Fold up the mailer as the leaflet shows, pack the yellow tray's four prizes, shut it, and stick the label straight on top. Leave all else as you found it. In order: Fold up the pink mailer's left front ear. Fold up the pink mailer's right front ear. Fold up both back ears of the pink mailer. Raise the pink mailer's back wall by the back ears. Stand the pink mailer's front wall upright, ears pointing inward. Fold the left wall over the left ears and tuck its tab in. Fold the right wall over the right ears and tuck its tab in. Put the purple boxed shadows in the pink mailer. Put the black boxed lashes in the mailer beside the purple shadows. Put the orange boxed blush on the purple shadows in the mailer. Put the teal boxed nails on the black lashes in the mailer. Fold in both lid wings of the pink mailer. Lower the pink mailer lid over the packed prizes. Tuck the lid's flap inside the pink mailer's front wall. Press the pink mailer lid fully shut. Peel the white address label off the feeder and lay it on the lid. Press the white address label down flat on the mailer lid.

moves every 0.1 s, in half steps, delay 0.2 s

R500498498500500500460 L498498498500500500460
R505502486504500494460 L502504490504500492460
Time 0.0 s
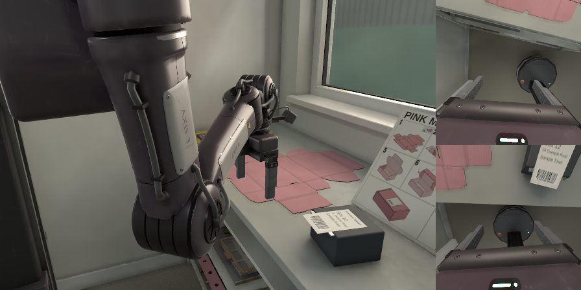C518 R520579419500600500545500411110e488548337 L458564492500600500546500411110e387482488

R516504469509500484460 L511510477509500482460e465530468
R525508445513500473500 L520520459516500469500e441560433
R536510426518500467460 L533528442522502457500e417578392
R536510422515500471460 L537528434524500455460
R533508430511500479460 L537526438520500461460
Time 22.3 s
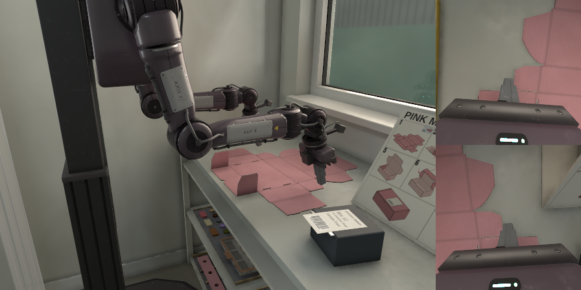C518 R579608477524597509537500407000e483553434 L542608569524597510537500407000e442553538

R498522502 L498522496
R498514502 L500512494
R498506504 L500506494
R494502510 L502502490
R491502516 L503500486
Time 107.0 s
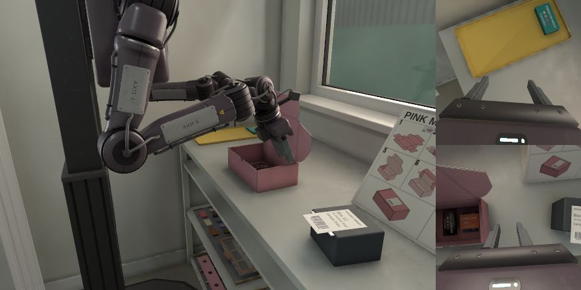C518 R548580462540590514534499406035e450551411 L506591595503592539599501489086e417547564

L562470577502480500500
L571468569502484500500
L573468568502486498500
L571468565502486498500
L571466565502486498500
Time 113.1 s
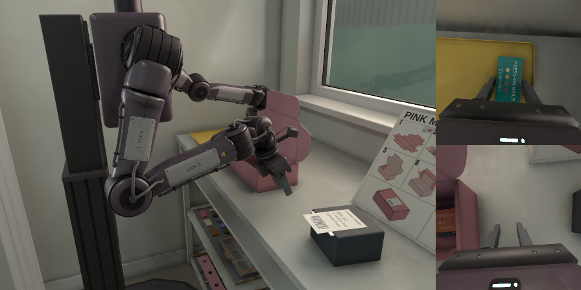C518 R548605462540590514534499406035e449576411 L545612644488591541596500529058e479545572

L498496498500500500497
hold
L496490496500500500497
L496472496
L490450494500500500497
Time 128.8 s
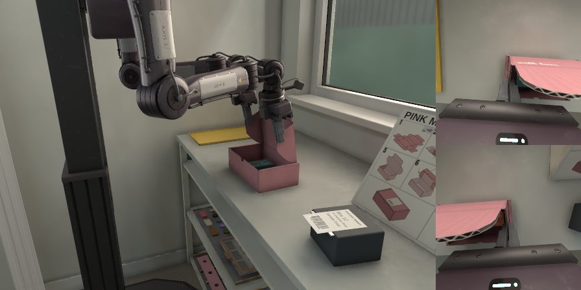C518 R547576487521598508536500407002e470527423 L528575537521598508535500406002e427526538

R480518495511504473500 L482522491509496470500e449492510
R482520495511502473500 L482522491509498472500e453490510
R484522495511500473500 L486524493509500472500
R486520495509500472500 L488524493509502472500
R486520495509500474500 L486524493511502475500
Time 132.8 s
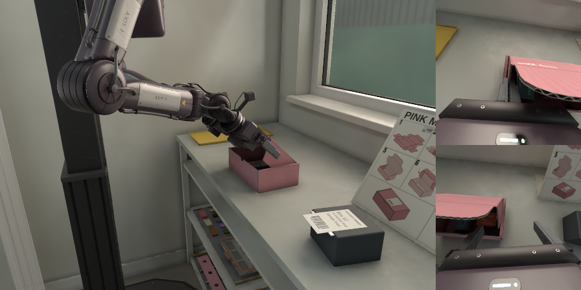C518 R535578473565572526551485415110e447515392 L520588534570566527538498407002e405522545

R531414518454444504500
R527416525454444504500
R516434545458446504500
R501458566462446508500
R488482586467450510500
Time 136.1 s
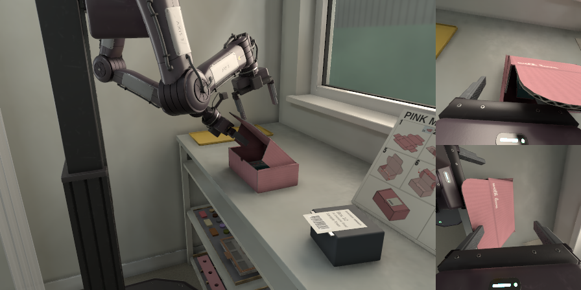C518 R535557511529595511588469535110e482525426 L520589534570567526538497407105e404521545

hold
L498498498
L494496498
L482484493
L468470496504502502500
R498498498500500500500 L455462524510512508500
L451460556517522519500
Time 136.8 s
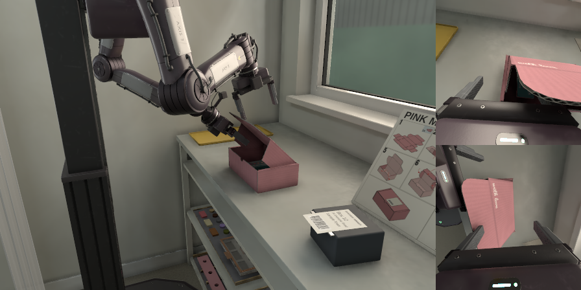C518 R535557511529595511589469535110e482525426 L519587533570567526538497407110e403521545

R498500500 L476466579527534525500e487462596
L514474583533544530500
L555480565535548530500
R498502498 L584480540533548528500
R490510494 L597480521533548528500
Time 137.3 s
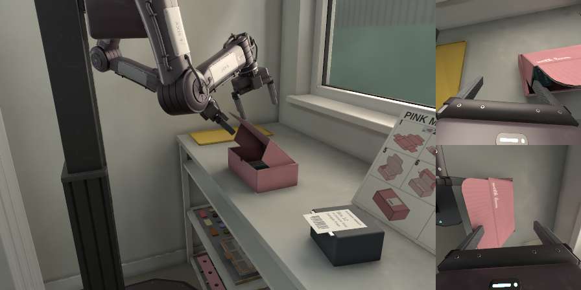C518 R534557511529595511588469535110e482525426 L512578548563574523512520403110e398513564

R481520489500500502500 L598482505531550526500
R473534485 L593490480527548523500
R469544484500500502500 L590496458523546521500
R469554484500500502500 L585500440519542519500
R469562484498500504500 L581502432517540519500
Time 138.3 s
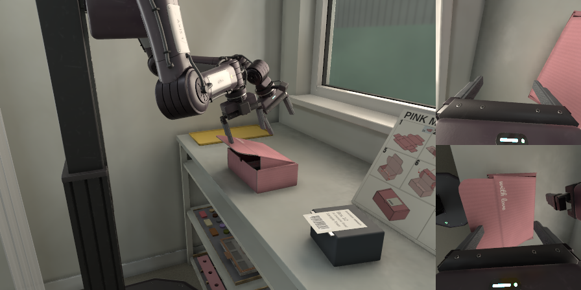C518 R524578507525596509590473535110e482524416 L561576536544588516427546450110e452518558

R494542498 L501558480
R496534500500498496500 L482552493
R498530502502498492500 L480536497
R502526504505500484500 L486518497
R508522504509500478500 L494506500
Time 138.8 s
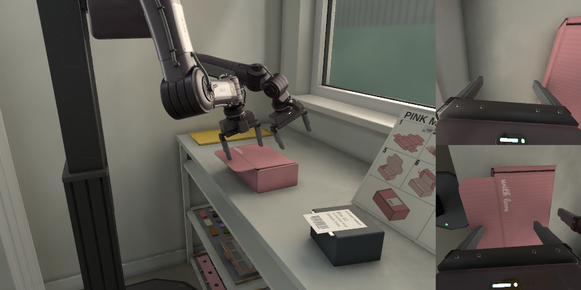C518 R522591506524597509590474535110e485524415 L569588526539591516416542467110e466514551

R514522503509500480500
R512520501505500484500
R496514494500500496500
R477506487496500510500
R465498486493500518500
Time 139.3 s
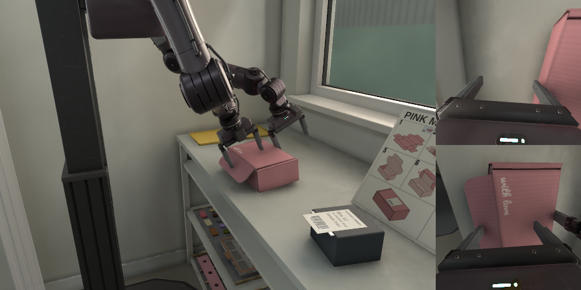C518 R524597507537592515585460533110e495520413 L567591526540591515416543467110e466514550

R463492488493500520500
R472490491493500518500
R484492493495500512500
R492496498498500506500
hold
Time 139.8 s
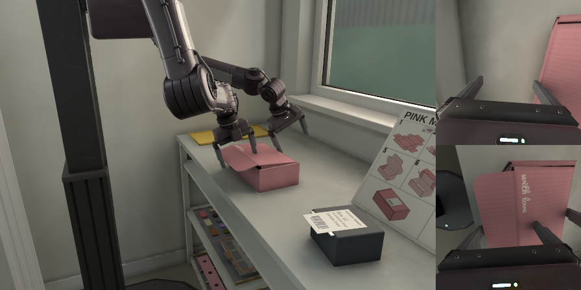C518 R517596504523597509590475535110e485523413 L567591526540590515416543467110e466514551

hold
R504500504498498504500 L494500502
R510498508498498506500 L490500504500498500500
R510498508498498504500
R508500504 L496498502
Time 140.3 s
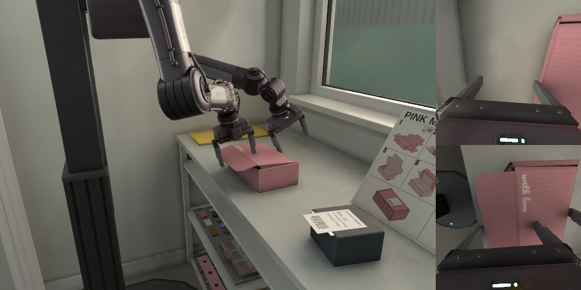C518 R517596504520598508591479536110e483524415 L567591526540590515416543467110e465515551

R508498502500500498500 L496500500
R508494502502500494500
R510490504507500488500
R514486507509502480500
R516484507509502476500
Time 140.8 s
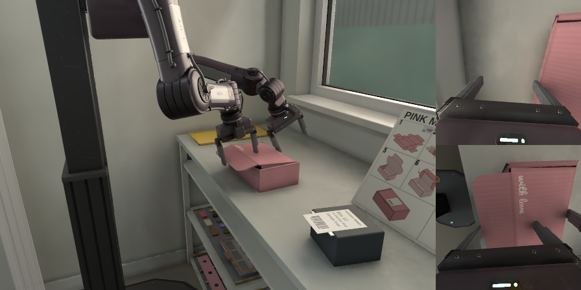C518 R518595505519598507591479537110e483524416 L567591527540590516416543466109e465515551

R520482507509500478500
R526484509
R531486512
R535492514500502502500
R535494514498502508500
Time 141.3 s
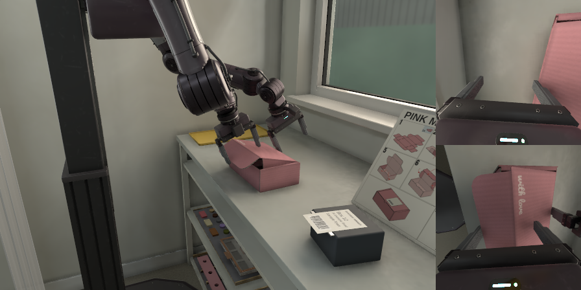C518 R522592507533593513586464536110e493520412 L567591528540590516417543466109e465515551

R527492511500500502500
R520490509504500494500
R512492505504500492500
hold
hold
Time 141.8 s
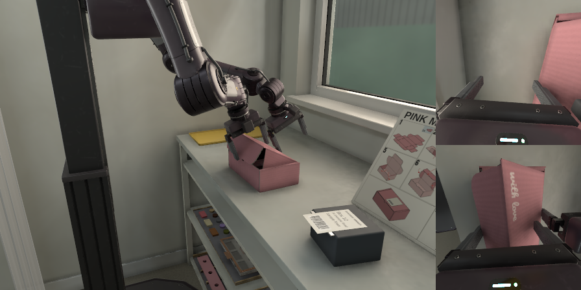C518 R529591510531594513587466536110e492522416 L567591528540590516416543466109e465515551

hold
R502498500500500498460
R502498500500500498460
R502498500500502498460
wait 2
R500498500502500500470
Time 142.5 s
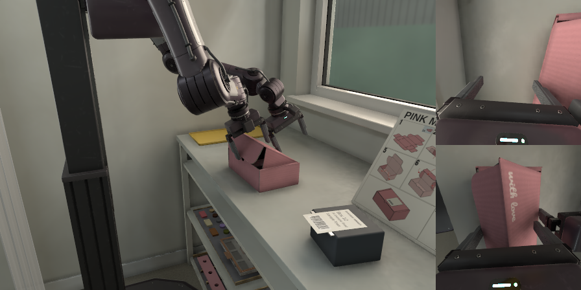C518 R529590510533594513587465535102e493521416 L567591527540590516416543466109e465515551

hold
hold
R500502498498500502500
R504508498496500510500
R510514496491500518500
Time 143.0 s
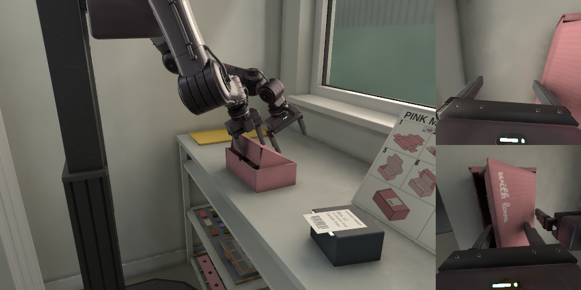C518 R530590510534593514586464535067e493521415 L566591527539591516416542466110e465515551

R506518496489500521500
R500518496491500522500
R498514498493500518500
R498512498
R498510498498500506500
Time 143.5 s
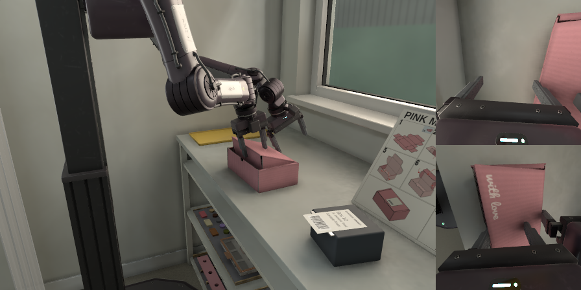C518 R531592510520598508590479537067e486524423 L566591527540590516416543466110e465515551

R500510498
hold
hold
R500510498498500504522
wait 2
R500508498
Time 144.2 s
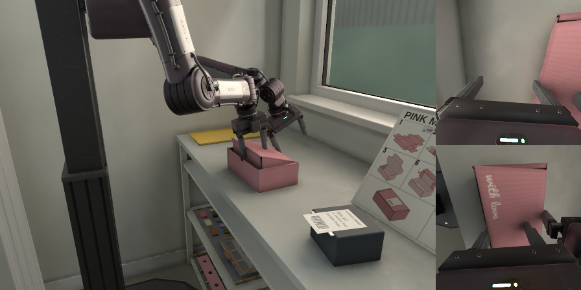C518 R531592510518598508591480537068e485524425 L566591527540590516416543466110e465515551

hold
hold
hold
hold
hold
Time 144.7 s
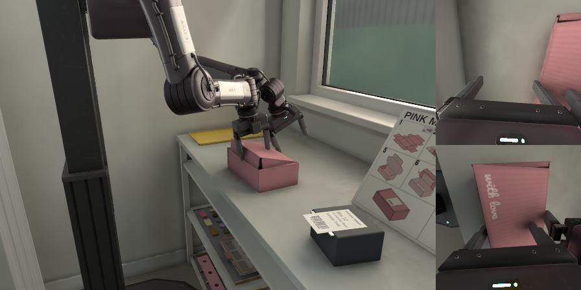C518 R531594510517598507591482537090e485525426 L566591527539591516416542466110e465515551

R500498500500500500500
R494492498502500494500 L500496500
R486480493505500486500 L504492498
R471476487505500488500 L510480500
R455478480500500500500 L514464503
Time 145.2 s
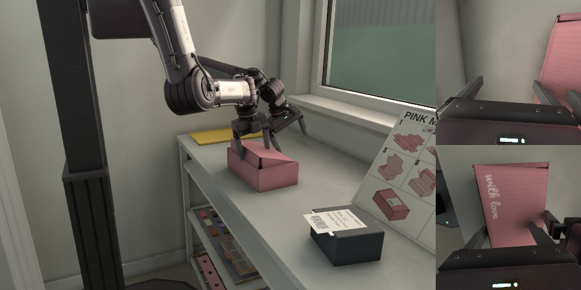C518 R530592510519598507591480537090e485525425 L567591527539591516416542466110e465515551

R455492482498500508500 L510464504
R470512491496500510500 L502482502
R484526495496500508500 L500496502
R492530498
R494530496
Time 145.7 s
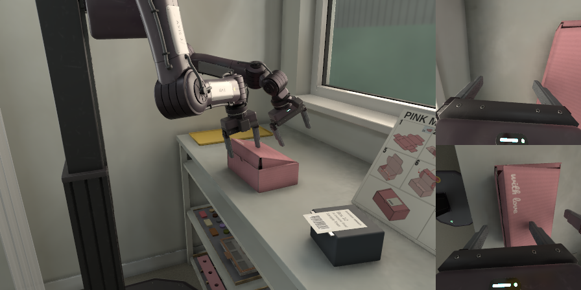C518 R522591506517598507591482537090e481525419 L569585528539591516416542466110e466514551

R496526496
R498520498
R498514498
R498508498
hold
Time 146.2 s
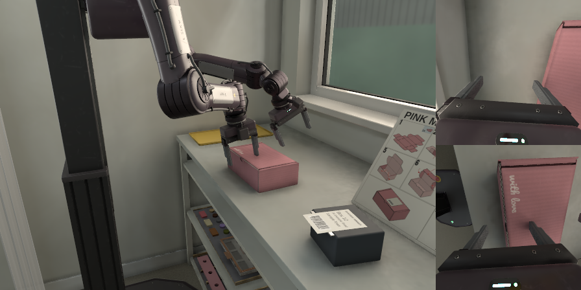C518 R521597506516598506591482537090e482525419 L569585528539591516416542466110e466514551

hold
R500480498500500500460 L498488500500500500460
R500456492500502500460 L498474500500500500460
R508438468502506498460 L494462498500500496460
R513436439504510496500 L490454496500502494460
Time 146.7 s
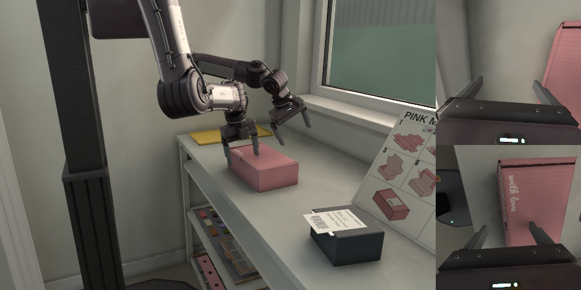C518 R521595505517598507591482537090e482525419 L569583528539591516416542466110e466514551

R522446417506514494500 L484450495501506488460
R527462405506516492460 L482450495503510484460
R527470401506518492460 L476456495503512480474
R527470403508518492460 L474456493501514476500
R529470403506516492461 L470460491501516472500
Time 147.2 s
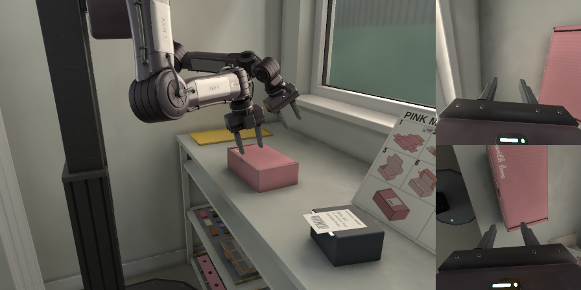C518 R526582486522597509594476525046e472523405 L566571527549586514419551471040e460515558

R527472403506516492500 L468462490501516472500
R527472403506518492500e425482486 L466462490501516472500
R527472405506518492500e424488506 L466462490501516472500
R524476415506514494500e441494519 L468466490501514474500
R521478429504512494500e459498524 L474474493501512478500
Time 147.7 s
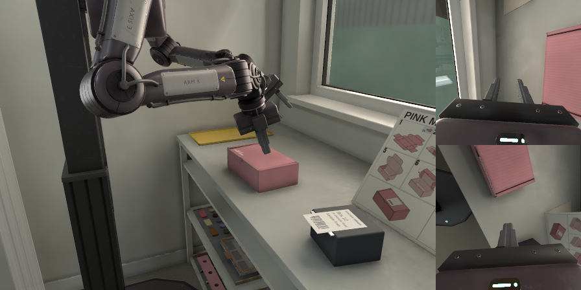C518 R534574459530595512595469508000e454518393 L558560524571570506431571483036e450510575

R517484447502510496500e473500521 L482480495501510484500
R510490462502508498500e483502517 L488484495500506490500
R503494480e494502510 L492492498500502494500
R500496492e500502502
Re502502500
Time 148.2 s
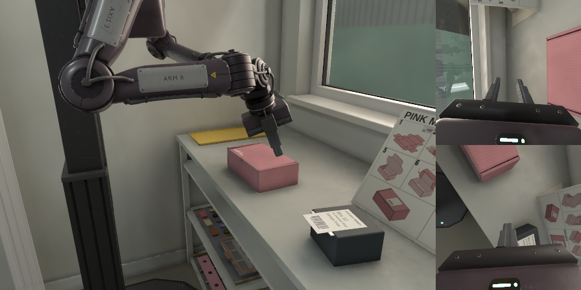C518 R539569444535593513594465498000e442517399 L553554523581558500442581489036e445504584

L498498500
hold
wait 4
R496498502
hold
hold
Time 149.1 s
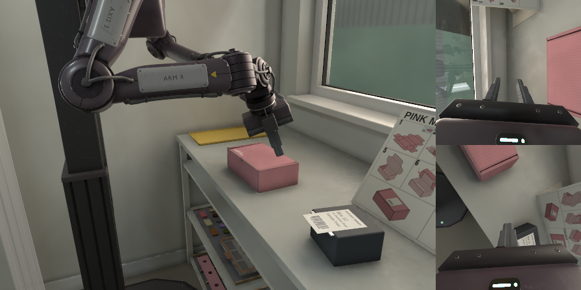C518 R539569443535593513594465498000e442517399 L553554523582558500443581489036e445504584

hold
B500498496
B499493484
B498486467
B498479451
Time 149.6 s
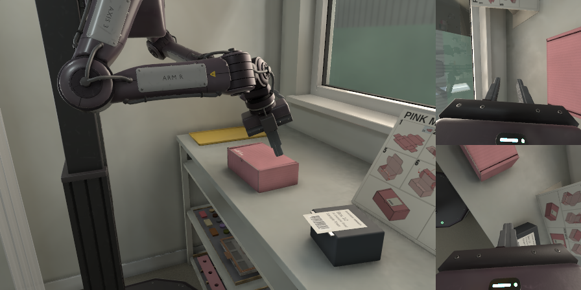C518 R539569442535593512594465497000e442517399 L553554521582558499443581490036e445504583

B497474440
B497472435
R498500496 B496473436
B497476443
B497481453
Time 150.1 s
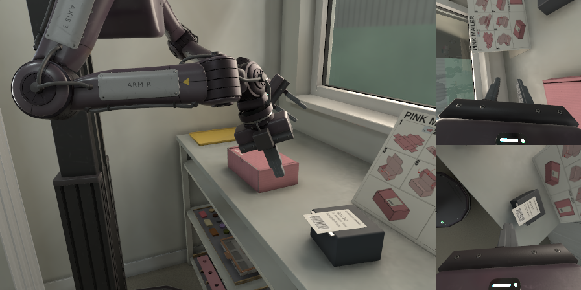C518 R533569408536593505591466478000e430517387 L563554482580558483442581502036e468504567

B498487468
B499494485
hold
hold
hold
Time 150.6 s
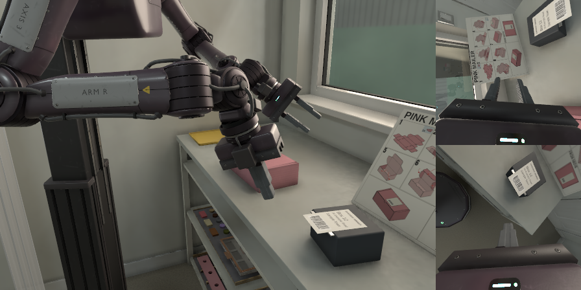C518 R524569388537593501588465466000e418516379 L564554457577558473442581509036e483504552

hold
hold
hold
hold
hold
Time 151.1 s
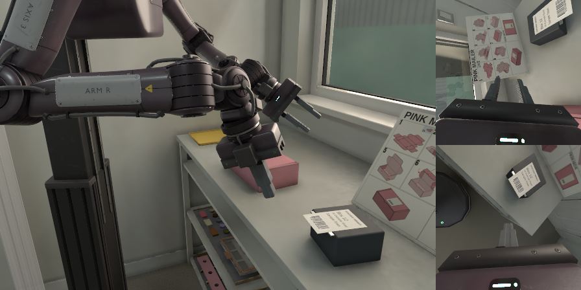C518 R525569389537593500588466466000e418517379 L564554458577558473442581509036e483504552

hold
R498502502 L498502502
R498512500e502514500 L498510500e500512500
R496526500e502532504 L496526500e500530500
R498540500e502542500 L498540500e500542498
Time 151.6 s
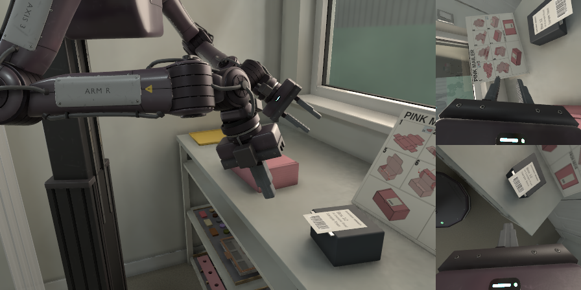C518 R525570389537593500588465466000e418516379 L564555459577558473442581509036e483504552

R498550500e503540488 L498550500e500544496
R498548500e502540490 L498548500e500544496
R498544500e502542498 L498542500e500542498
R498540502e502542502 L498538500e500540500
R498540502e502542500 L498538500e502540500
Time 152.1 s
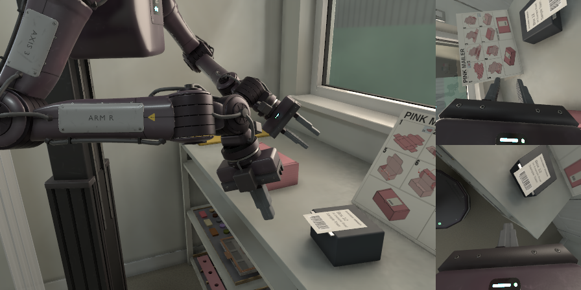C518 R525582388537593500588466466000e418526377 L564567458577558473442581509036e483514552

R498538500e504542500 L498538500e500540500
R498534500e504544506 L498534502e500540500
R500522500e505546520 L498522500e500534504
L498508500
hold
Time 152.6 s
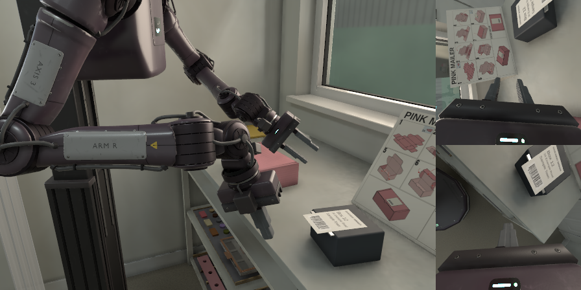C518 R525592388537593500588466466000e418537377 L564578458577558473442581509036e483525552

hold
hold
hold
L485502485498504494500
L468506466497508486500
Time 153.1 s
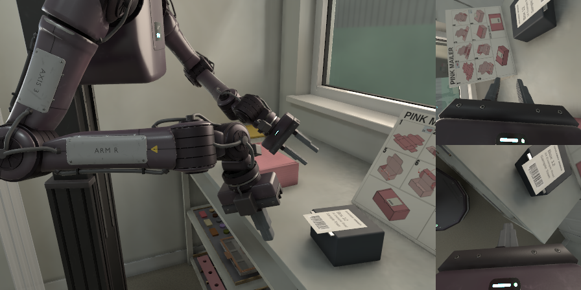C518 R525593388537593500588465466000e419540379 L564578458577558473442581509036e483527552

L451508446493514478500
L437510433491518472500
L431510427492518468500
L431510427492518468500
L431512427491518470500
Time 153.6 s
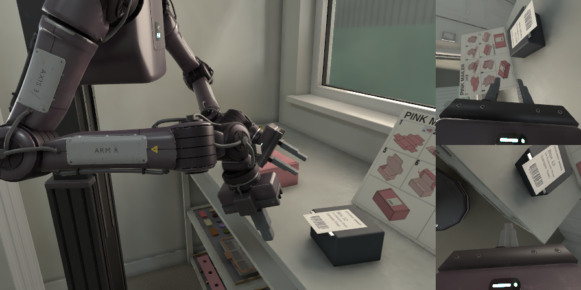C518 R525593388537593500588465466000e419540379 L553580445582542461459591510036e482531547

L436516425489518469500
L456528422491516474500
L482540425493514478500e498526420
L509542440497510486500
L528540459
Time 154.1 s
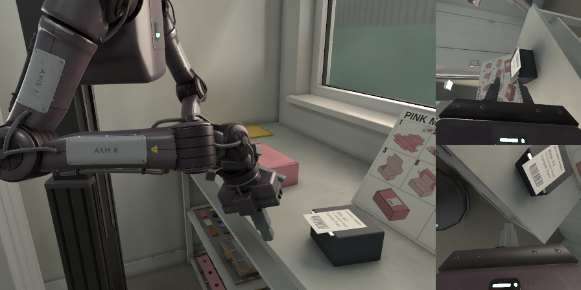C518 R525593388537593500588465466000e419540379 L538586424582515445487599507036e477542531

L529534475500500500500
L521524487
L510512494
hold
hold
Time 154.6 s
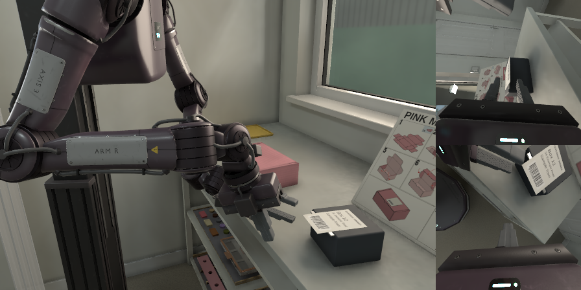C518 R525593388537593500588466466000e419540379 L544595415581510443492599506036e478545515

hold
R498498502
hold
L498500504
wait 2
L498498502
hold
L500498500
L510500494
L521500485
